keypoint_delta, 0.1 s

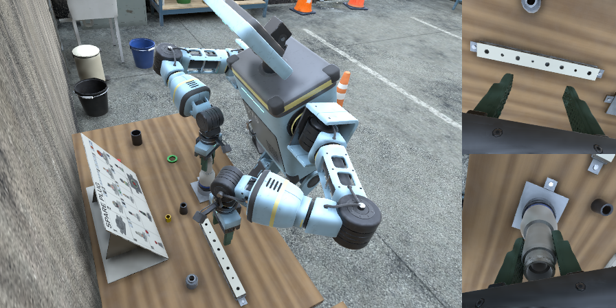R -19 805 819, 0 100 0, -49 0 -87, 35. L 38 783 519, -1 100 0, -43 0 90, 67. Base. Camera 954, 6 67 74, 100 -8 0

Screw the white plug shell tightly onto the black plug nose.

R499500500485500468516500531 L500500500 B500500500
